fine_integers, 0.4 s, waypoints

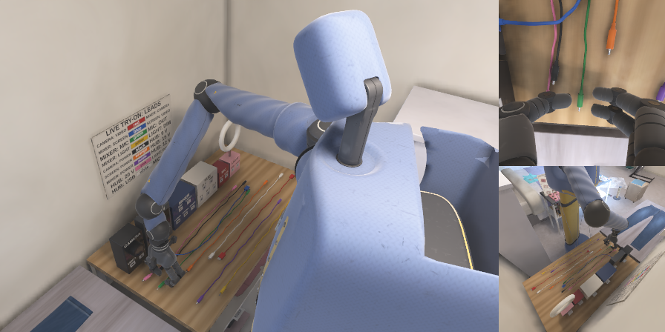R 590 -214 33, 1 2 -100, -97 24 -1, 31, tips 0 -28 159, 15 26 160, -15 26 160. Base. Camera 96 514 1234, 19 -76 -61, -96 -28 4
58954,-21414,3268,-19228,24557,132,3114,0,-2754,15854,1517,2601,16007,-1517,2619,15982,0,0,0

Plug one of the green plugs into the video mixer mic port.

58996,-21418,1889,-19436,24393,156,2213,0,-2411,15804,1517,2260,15956,-1517,2281,15934,4,2,0
